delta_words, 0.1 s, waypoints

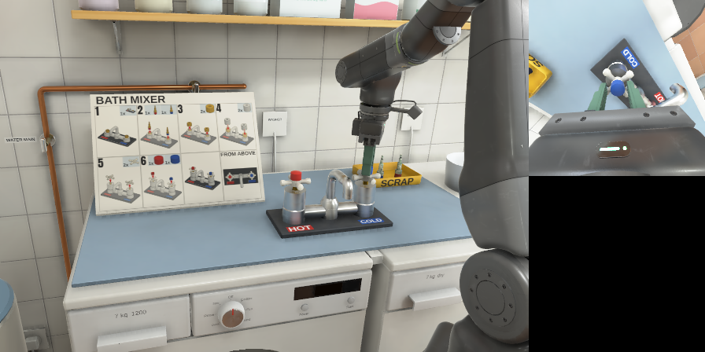R 256 331 944, 0 100 0, -34 0 -94, 36. Base. Camera 471, 1 36 93, 100 -3 0

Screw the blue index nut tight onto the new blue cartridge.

R near 1 ccw 15 B500500500
